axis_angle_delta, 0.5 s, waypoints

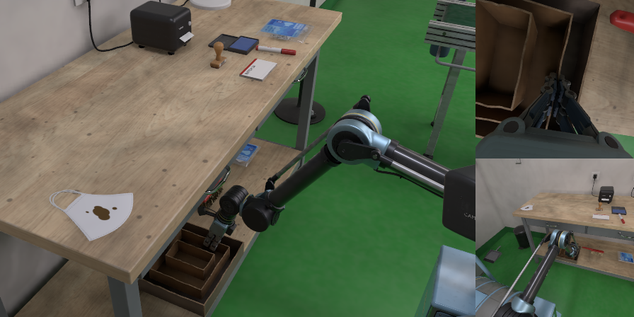R 346 910 50, 0 34 -94, 100 -1 0, 2. Camera -763 350 1345, 74 31 -59, 41 -91 3

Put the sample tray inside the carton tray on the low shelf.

position: 0.0 0.0 -1.0; rotation: -0.19 0.98 -0.06 0.2; gripper: 0.0
